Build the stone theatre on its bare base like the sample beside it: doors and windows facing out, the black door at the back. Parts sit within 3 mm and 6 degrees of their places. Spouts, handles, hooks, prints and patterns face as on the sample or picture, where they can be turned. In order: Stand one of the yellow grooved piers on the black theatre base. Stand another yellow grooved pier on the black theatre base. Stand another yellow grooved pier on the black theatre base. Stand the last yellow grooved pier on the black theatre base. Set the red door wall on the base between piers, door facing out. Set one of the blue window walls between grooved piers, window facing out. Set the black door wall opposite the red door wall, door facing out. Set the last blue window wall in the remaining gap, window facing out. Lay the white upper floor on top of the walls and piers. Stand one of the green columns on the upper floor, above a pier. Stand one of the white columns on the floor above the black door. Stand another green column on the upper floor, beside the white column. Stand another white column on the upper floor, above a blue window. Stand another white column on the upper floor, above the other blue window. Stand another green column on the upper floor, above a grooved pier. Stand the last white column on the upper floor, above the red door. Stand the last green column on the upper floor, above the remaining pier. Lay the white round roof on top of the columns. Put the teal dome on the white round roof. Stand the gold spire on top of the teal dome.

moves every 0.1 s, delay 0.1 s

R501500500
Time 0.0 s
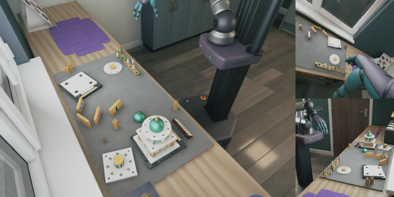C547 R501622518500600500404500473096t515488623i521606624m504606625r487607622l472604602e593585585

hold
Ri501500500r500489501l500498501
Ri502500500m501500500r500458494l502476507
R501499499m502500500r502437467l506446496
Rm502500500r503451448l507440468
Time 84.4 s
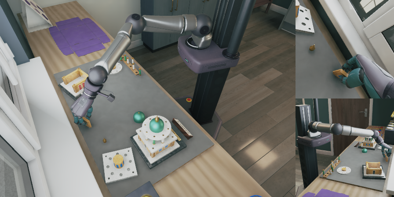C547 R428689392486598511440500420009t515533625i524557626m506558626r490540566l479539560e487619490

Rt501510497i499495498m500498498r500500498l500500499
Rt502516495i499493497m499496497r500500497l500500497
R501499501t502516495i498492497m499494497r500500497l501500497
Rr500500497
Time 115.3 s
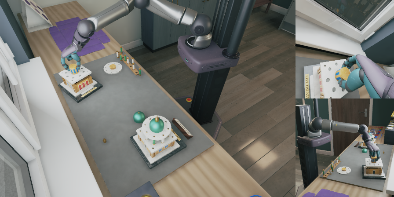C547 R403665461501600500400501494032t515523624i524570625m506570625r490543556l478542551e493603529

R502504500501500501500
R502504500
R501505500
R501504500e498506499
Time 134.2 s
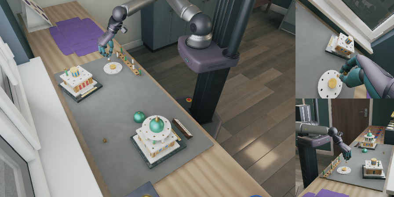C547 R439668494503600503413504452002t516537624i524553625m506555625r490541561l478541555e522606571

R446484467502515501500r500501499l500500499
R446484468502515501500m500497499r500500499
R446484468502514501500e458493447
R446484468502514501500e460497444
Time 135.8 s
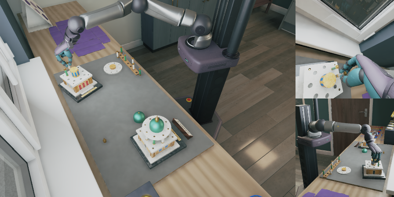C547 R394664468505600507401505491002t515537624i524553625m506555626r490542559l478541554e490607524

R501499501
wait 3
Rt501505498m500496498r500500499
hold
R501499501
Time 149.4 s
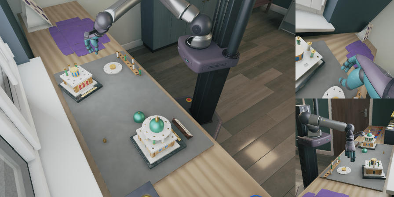C547 R427665502500600501417499556025t515527625i524567626m506566625r490540566l479539559e511591553

R543515549e543494539
R543516549e544496536
R541518547e543498533
R539521544e541500529
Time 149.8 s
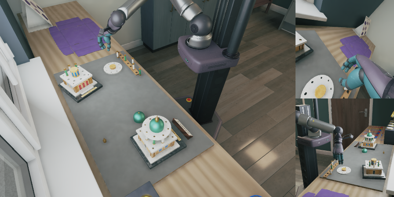C547 R443671520499600500418500557025t515527625i524567626m506566625r490540566l479539559e526589566

R531523534e530504522
R522523523e518508515
R512516511
hold
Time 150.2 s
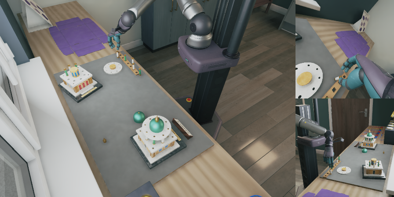C547 R451678529500600500418500557025t515527625i524567626m506566625r490540566l479539559e534591573

hold
hold
hold
R501509500t500506500i500494500m500495500
R502518499
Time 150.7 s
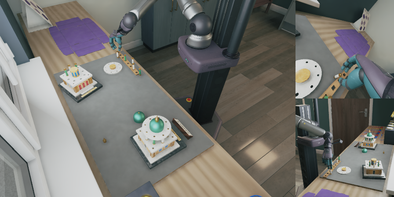C547 R452679530500600500418500557024t515527625i524566626m506566625r490540566l479539559e534591573

R502522499t500506500i500494500m500495500
R501519499t500506500i500494500m500495500
R501512499500499500500t500505500i500494500m500495500
Rt500506500i500493500m500495500
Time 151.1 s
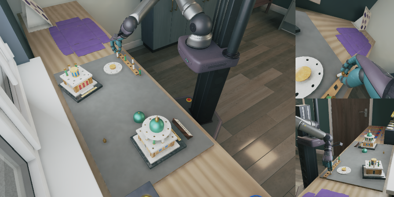C547 R452687530500600500418500557007t515536625i524557626m506558626r490540566l479539559e532595573

Rt500506500i500493500m500495500
Rt500502499i499498499m500499499
Rt501506497i499497498m500498498r500500499
Rt501508497m500497498r500500497l500500498
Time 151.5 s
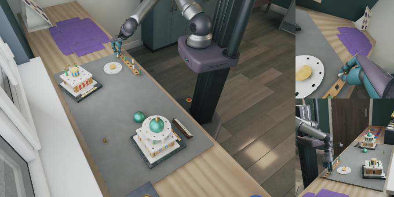C547 R452687530500600500417500556003t515537625i524554626m506556625r490540566l479539559e532595573

Ri499496499
Rt501506498r500500497l501500497
Rr500500497
Rl501501498
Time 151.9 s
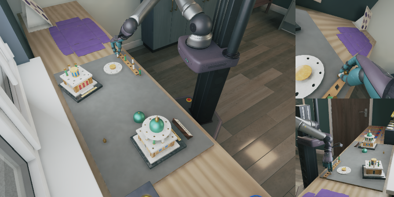C547 R452687530500600500417500556001t515539624i524554626m507556625r490540562l479539556e532595573

hold
Rr500501498l500501498
R501494500
R501485500e506493500
R497474495500503500500e502488495
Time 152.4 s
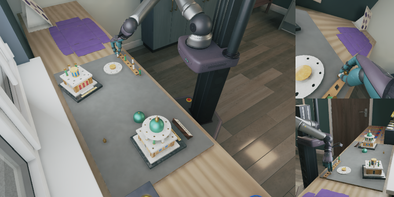C547 R452685530500600500418500557001t515538624i524554626m507556625r490541559l479540554e532594573

R491467485500506500500e491486487
R482466472501511500500e474487476
R475470461501515500500e458491465
R470475453501519500500e448496456
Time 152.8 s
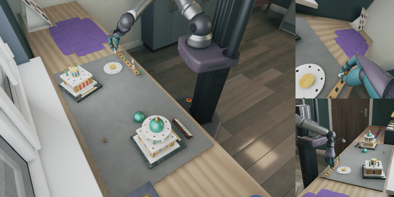C547 R447675523500600500424500565001t515538624i524554626m507556625r490541559l479540554e526590567

R468479450502520500500e445501450
R467481449502521500500e446505445
R467482448502521500500e450508442
R467482448501521501500e454510438
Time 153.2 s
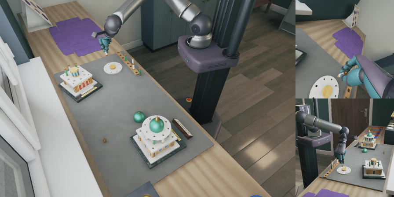C547 R435669506501600502442499581001t515538624i524554626m507556625r490541559l479540554e508591549

R467482448501521501500e458513435
R467482449502521501500e463515431
R467483449502521500500
R467484449502521501500e474514418
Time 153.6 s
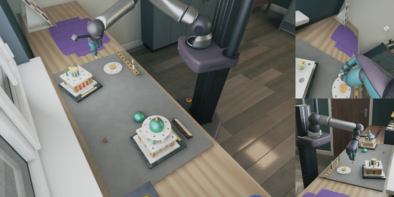C547 R422662487501600504466497594001t515538624i524554626m507556625r490541559l479540554e495595526

R467486450502520501500e479518412
R470491454501519502500
R475501462501516501500
R483508473501511501500
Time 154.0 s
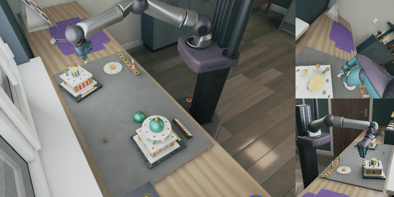C547 R413660473502600505485495599001t515538624i524554626m507556625r490541559l479540554e489603498

R491511486501506501500
R497510495
hold
hold
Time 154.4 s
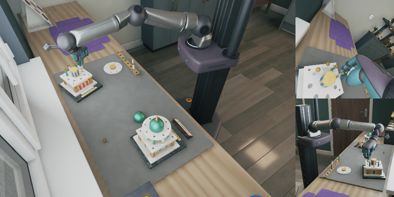C547 R411664469501600506490494599001t515538624i524554626m507556625r490541559l479540554e488608489

hold
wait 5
R501500501
R501503501500500501500
R501505501
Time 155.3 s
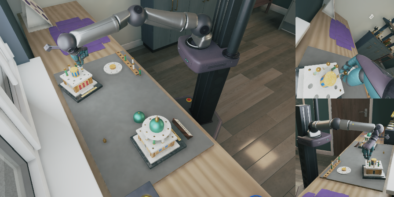C547 R411664469501600506490494599001t515538624i524554626m507556625r490541559l479540554e488609490

R502507501
R502507501
R501507501
R501506501
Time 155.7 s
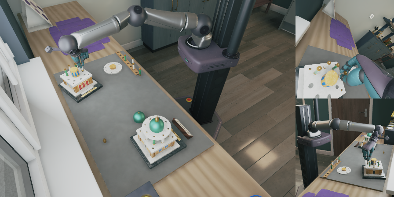C547 R411667469500600506490494599001t515538624i524554626m507556625r490541559l479540554e488609490

R501506501
R501505501
hold
hold
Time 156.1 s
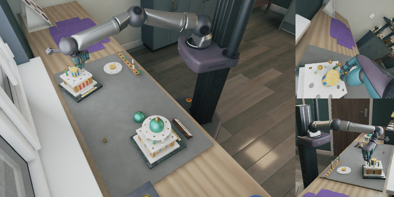C547 R411669469500600506490494599001t515538624i524554626m507556625r490541559l479540554e488610490

R501500501
hold
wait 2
Rt500504499r500501499
Rt500502500i500499500m500499500r500501500
